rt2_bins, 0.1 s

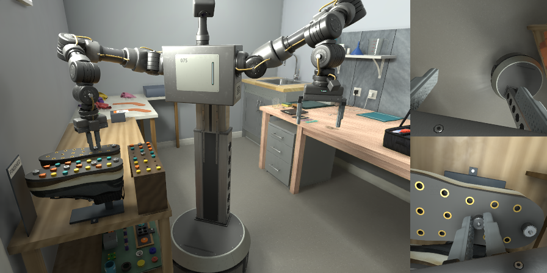R 521 -292 200, 0 0 -100, -89 46 0, 15. L 366 516 328, 0 0 -100, 0 -100 0, 110. Base. Camera 1236 421 569, -89 -31 -34, -33 95 -1

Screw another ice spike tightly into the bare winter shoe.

0 128 128 128 129 127 88 237 128 128 128 128 128 128 0 128 128 128
